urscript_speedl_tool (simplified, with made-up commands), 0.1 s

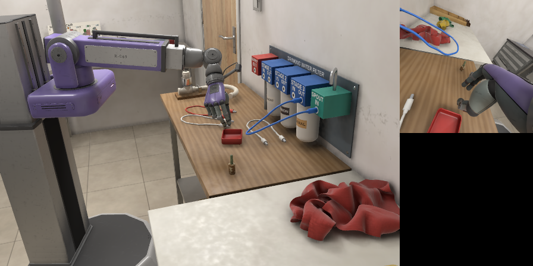R 64 506 1210, 27 96 -8, -25 -1 -97, 29, tips 15 26 122, 23 70 123, 7 70 123, -8 31 79, -18 32 70. Base. Camera 1415, -3 41 91, 100 6 0

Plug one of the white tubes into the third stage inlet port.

speedl(in_tool([-0.074, -0.248, 0.024, 0.00, -0.20, 0.68]), a=5)
rq_move(175)
set_thumb([0.000, 0.000, 0.000])
set_index([0.000, 0.000, 0.000])
set_middle([0.000, 0.000, 0.000])
set_ring([0.000, 0.000, 0.000])
set_little([0.000, 0.000, 0.000])
set_base([0.000, 0.000, 0.00])
